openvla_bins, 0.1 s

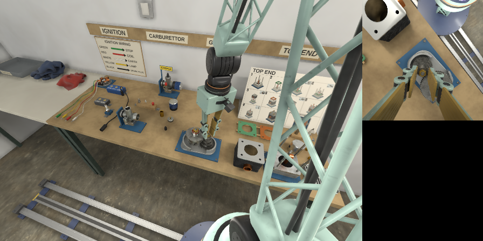R 128 54 715, 0 71 71, -91 30 -30, 29. Base. Camera 669, 0 -70 -71

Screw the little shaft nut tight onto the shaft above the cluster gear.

128 123 123 128 128 128 42 128 128 128
